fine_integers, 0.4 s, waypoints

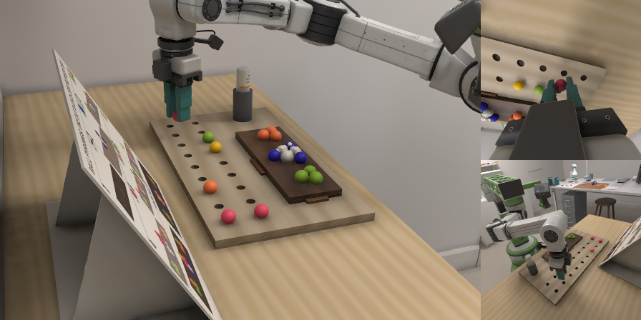R 954 -44 68, 0 0 -100, 62 -79 0, 23. Camera 954 1120 532, -10 -89 -44, -99 10 1
95409,-4412,6792,-29642,-10286,-17,2273

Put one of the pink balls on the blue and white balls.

88301,46,9807,-29534,-10753,1,1927
